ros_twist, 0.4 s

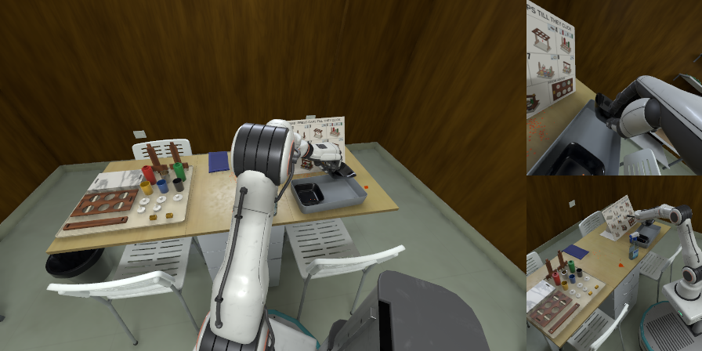R -31 -733 173, -29 -25 -92, -71 -59 39, 0, tips 21 58 176, 33 76 178, 8 76 178, -14 61 79, -31 59 72. Base. Head -68 39. Camera -29 74 754, 28 -72 -64, -93 -37 0

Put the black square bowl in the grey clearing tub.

twist: {linear: {x: -0.099, y: -0.033, z: -0.054}, angular: {x: 0.02, y: -0.02, z: -0.20}}
gripper: {position: 0.000}
thumb: {thumb_x: 0.000, thumb_y: 0.000, thumb_z: 0.000}
index: {index_x: 0.000, index_y: 0.000, index_z: 0.000}
middle: {middle_x: 0.000, middle_y: 0.000, middle_z: 0.000}
ring: {ring_x: 0.000, ring_y: 0.000, ring_z: 0.000}
little: {little_x: 0.000, little_y: 0.000, little_z: 0.000}
cmd_vel: {linear: {x: 0.000, y: 0.000}, angular: {z: 0.000}}
head: {pan: 0.00, tilt: 0.00}
